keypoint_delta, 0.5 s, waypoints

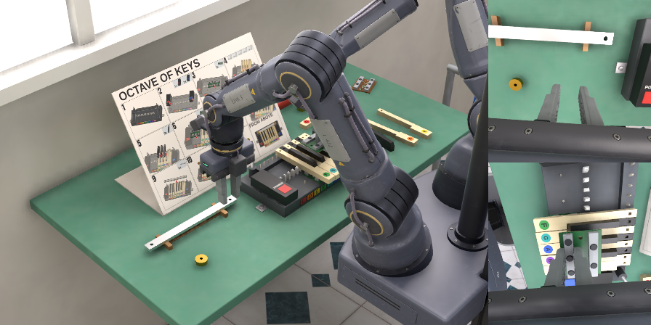R 166 1012 1473, 1 100 1, -69 0 72, 11. L -50 1026 1290, 1 100 0, 76 0 65, 25. Base. Camera 1132, -1 59 81, 100 2 0

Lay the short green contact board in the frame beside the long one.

R455537429489500505504500490 L501500500498500501499500500 B500500500
